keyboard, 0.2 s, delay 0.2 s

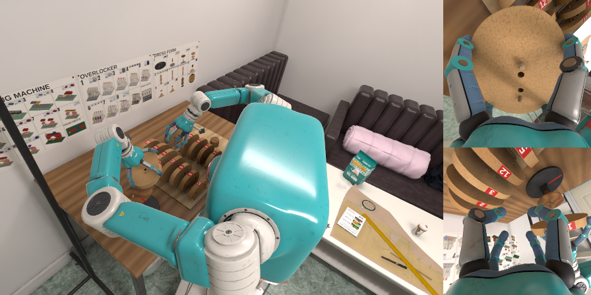R -127 679 805, -50 82 -29, -42 -52 -74, 51, tips 0 -32 123, 32 0 123, 0 32 123, -32 0 123. L -206 701 643, 39 89 24, 35 -38 85, 126, tips 0 81 118, 78 0 118, 0 -76 119, -78 0 118. Base. Camera 917, 9 65 76, 99 -13 0

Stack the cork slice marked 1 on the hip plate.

R> a13 f10 w9 i1 e6 l5 L> a5 f4 s7 e7 j4 middle -1 -1 1
